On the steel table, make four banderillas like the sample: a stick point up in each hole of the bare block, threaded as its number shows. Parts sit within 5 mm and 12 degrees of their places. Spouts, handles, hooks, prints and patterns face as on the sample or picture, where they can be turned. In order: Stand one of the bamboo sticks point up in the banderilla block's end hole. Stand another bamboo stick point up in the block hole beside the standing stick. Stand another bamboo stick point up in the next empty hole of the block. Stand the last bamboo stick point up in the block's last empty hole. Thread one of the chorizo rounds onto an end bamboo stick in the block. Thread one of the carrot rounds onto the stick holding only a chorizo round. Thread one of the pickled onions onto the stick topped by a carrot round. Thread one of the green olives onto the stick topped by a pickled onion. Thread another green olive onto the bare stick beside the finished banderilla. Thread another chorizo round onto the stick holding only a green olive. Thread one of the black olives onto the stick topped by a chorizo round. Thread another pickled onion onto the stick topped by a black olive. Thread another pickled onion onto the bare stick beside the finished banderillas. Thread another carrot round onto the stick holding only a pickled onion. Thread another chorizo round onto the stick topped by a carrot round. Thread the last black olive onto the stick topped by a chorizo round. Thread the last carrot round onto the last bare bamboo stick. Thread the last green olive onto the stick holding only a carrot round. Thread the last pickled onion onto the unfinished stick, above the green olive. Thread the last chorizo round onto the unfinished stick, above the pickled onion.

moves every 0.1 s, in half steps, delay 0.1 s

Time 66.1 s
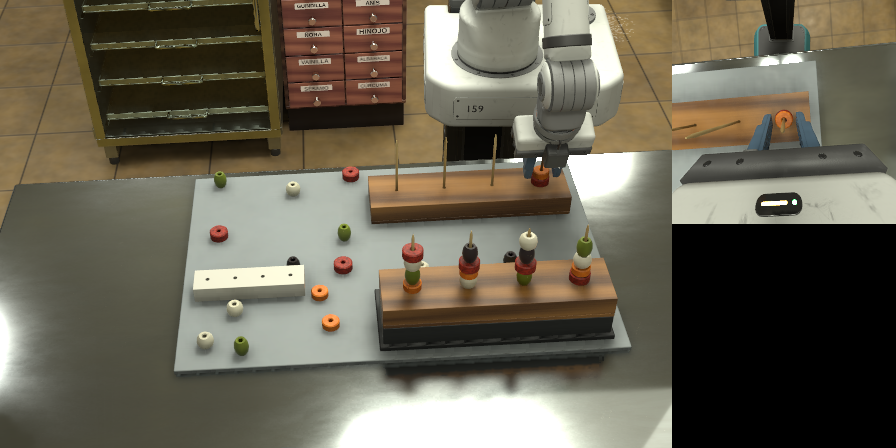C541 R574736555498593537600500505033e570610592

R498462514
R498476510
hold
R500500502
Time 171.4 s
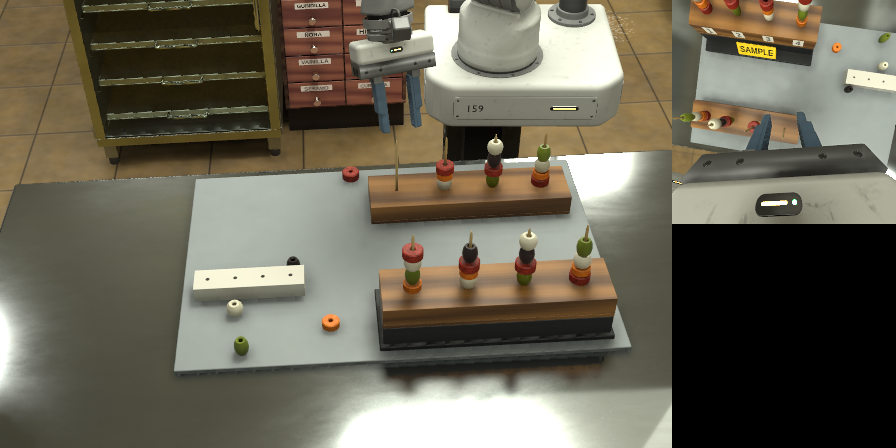C541 R517705540511593464404500473032e555598626

R410556440500514500500
R414562444498514502500
R418568446498514502500
R420574448498514502500
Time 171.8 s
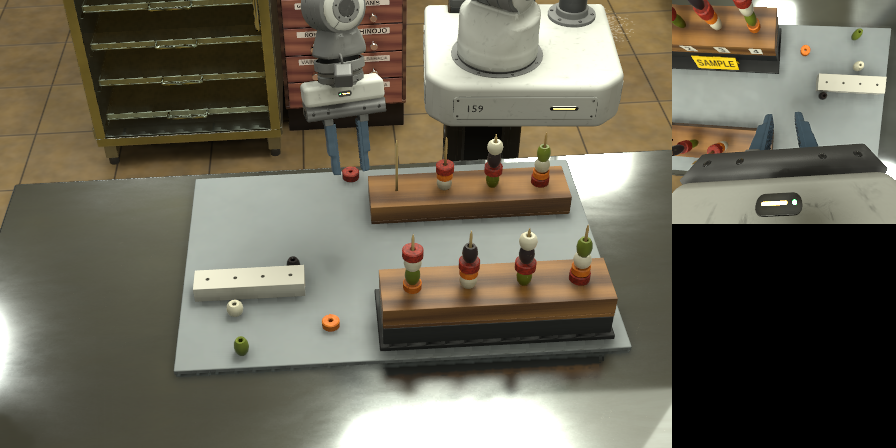C541 R499716528507593463402500482030e541605610

R424578450500512500500
R430576454500512500500
R444568462500510502500
R456556472498510502500
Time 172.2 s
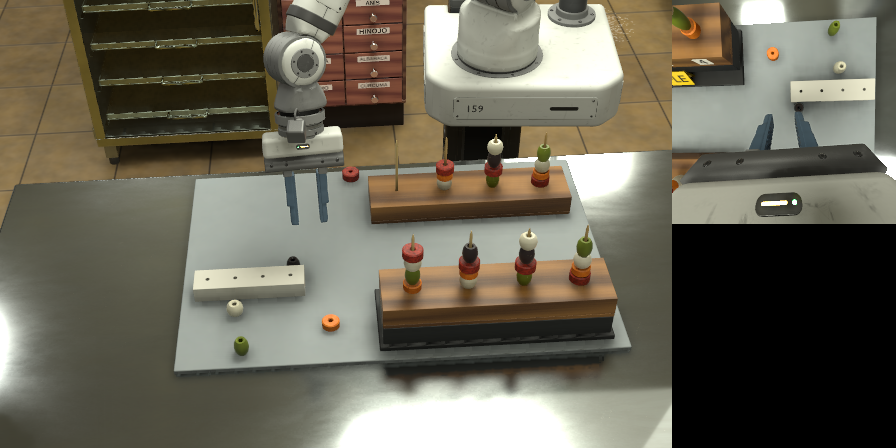C541 R484731518504593463400501490030e528616597

R472542482
R484528490498504500500
R494516496500502500500
hold
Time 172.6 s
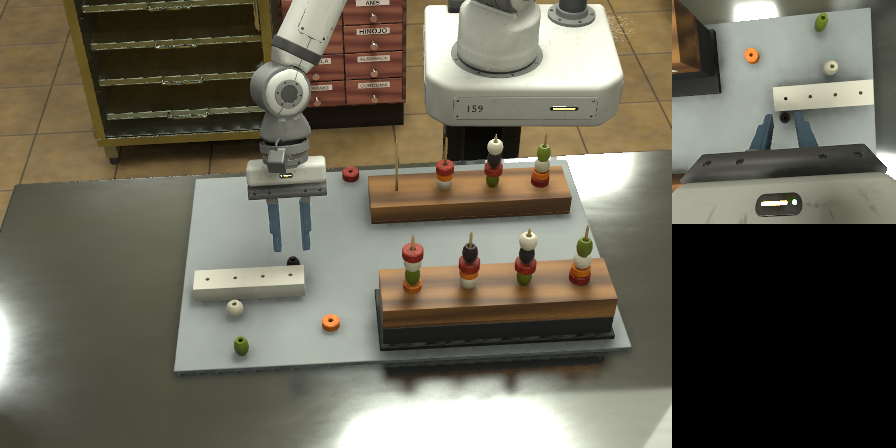C541 R479739515503593462400501494030e522623591

hold
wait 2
R500508498
R500516498
R500528498
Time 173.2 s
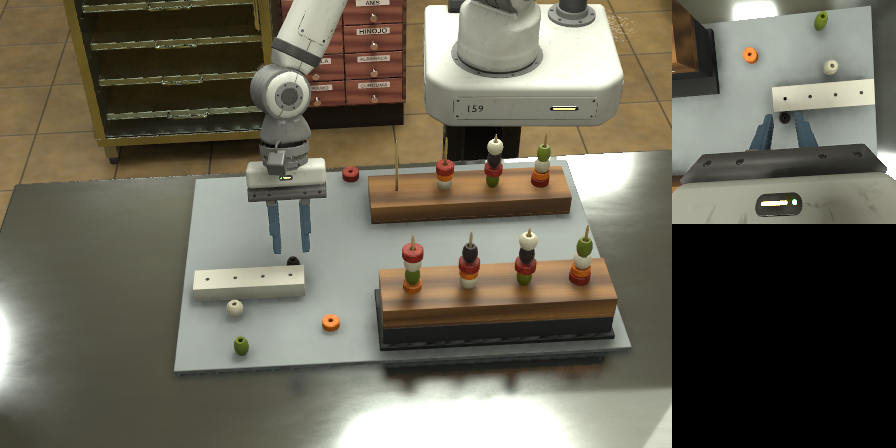C541 R479740515502593462400500494030e521623590

R500532498500502502500
R500532500
R500524500
R500502500
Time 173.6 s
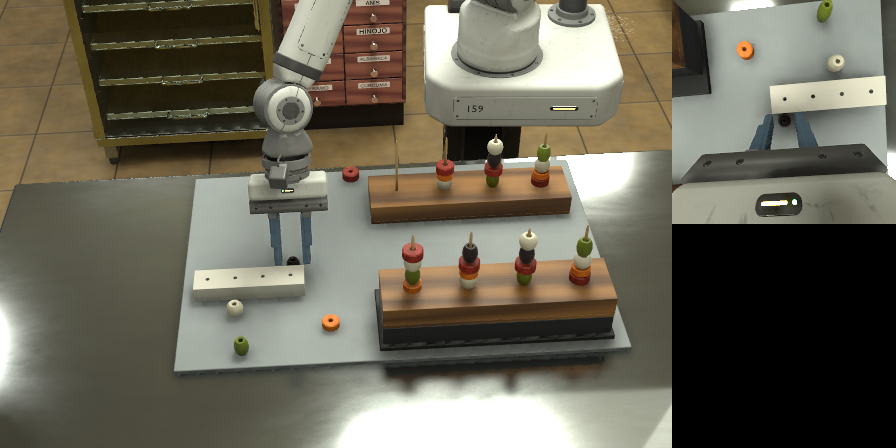C541 R479745514502593462400500495030e520626588

hold
R500500500
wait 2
R500498504
R500498508500498498500
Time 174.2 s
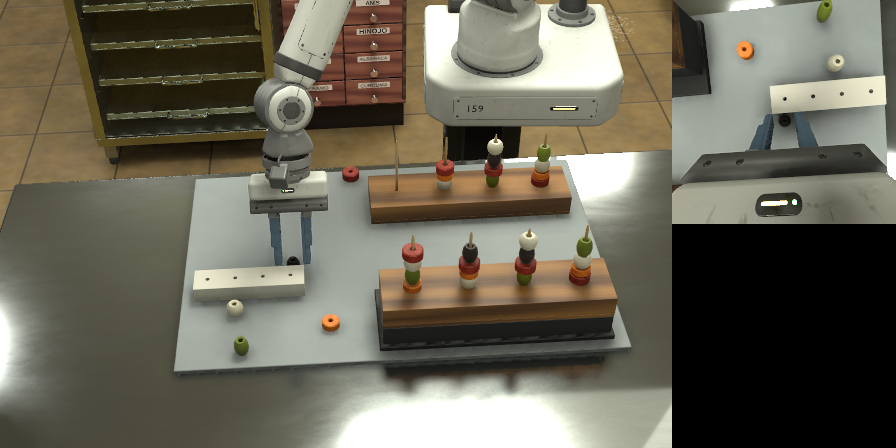C541 R479745515501593462400500495030e520626588

R500500508
R500506504
R502514502
R502518500
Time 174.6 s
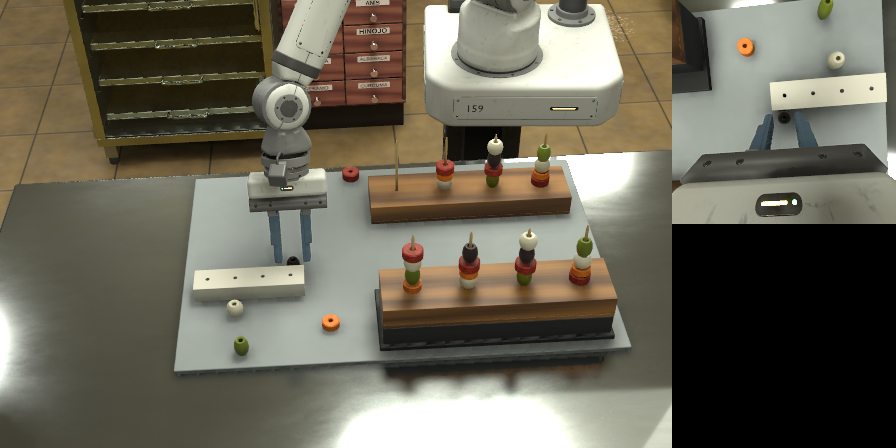C541 R479745516502593462400500494030e520626589

R500516500
R500512500
hold
hold
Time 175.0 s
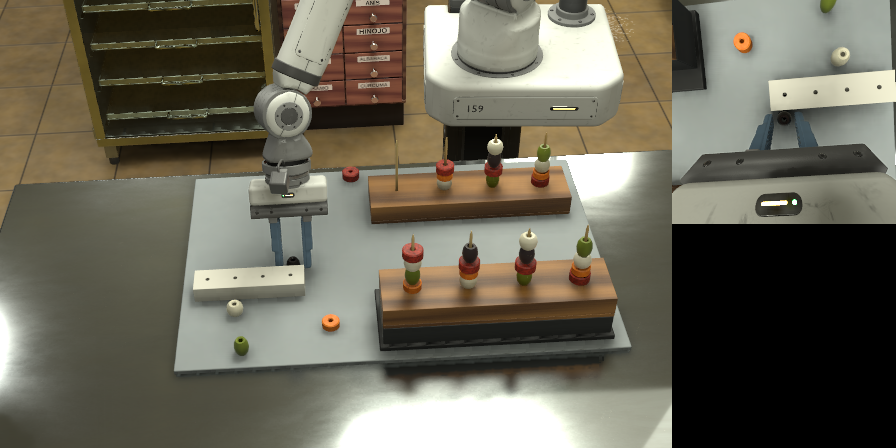C541 R479748516502593462400500494030e519627587

hold
R500498500500500500497
hold
hold
R500500500500500500497
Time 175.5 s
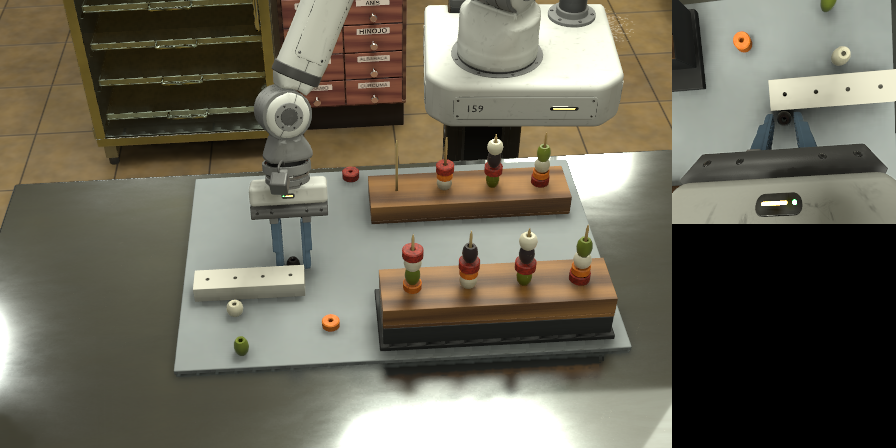C541 R479748516502593462400500494027e519627587

hold
R500500500500500500497
hold
R500500500500500500497
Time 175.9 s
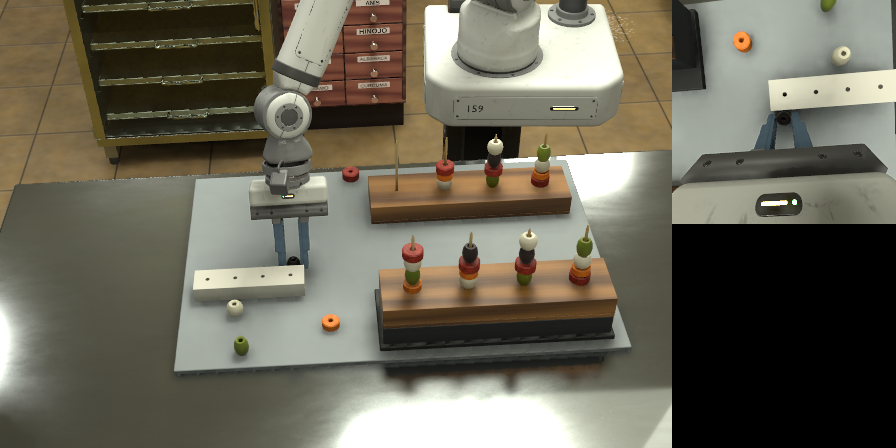C541 R479748516502593462400500494021e519627587

hold
hold
R500494502
R502484502500500500497
R508470506
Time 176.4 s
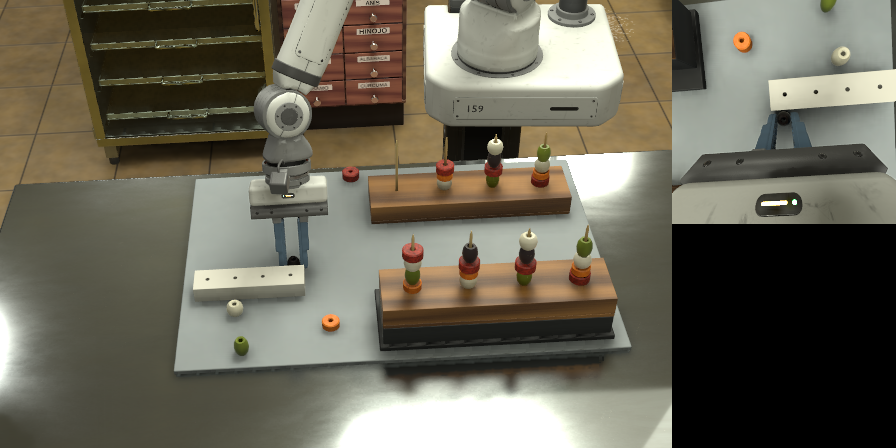C541 R479748516502593462400500494019e519627587

R518458514500494500500
R530446524500488500500
R544438538500484500500
R558434548500482500500
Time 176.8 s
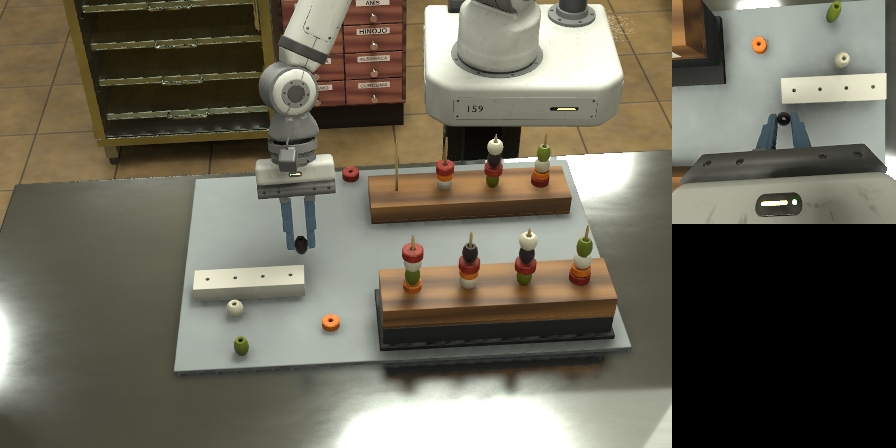C541 R483739519504593463401500489019e522622592

R566436554500480500500
R570438556500478500500
R570442558500478500500
R572446558500478500500
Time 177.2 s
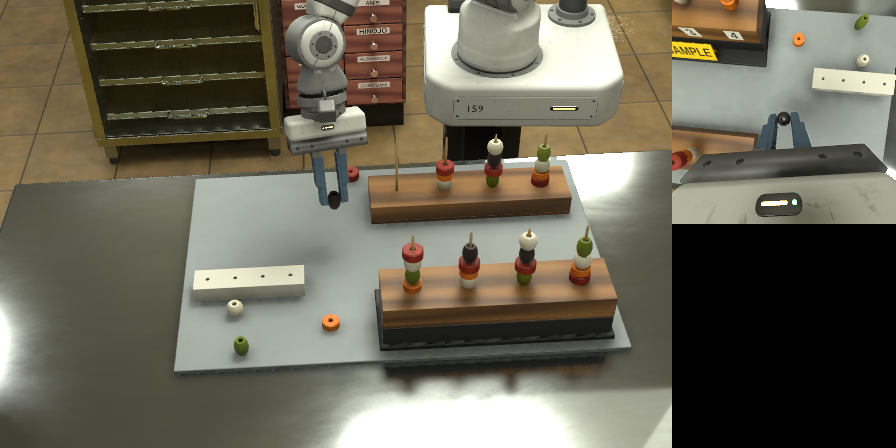C541 R496726530509593463403500476019e533611603

R574448560502480500500
R576452560502480498500
R576454562500478498500
R576460562500478498500
